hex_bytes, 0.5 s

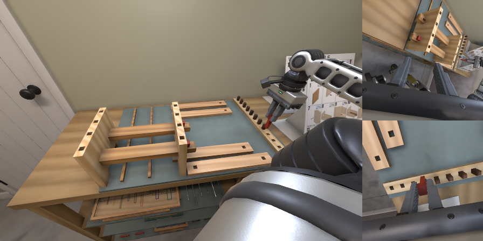R 355 329 414, -6 100 -1, -14 0 99, 17. L -384 133 106, 42 72 55, 75 -62 23, 44. Base. Camera 459, 0 64 76, 100 0 0

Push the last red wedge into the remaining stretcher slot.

D8F8236B37FB7EF802ED380080080080080080099B800800800
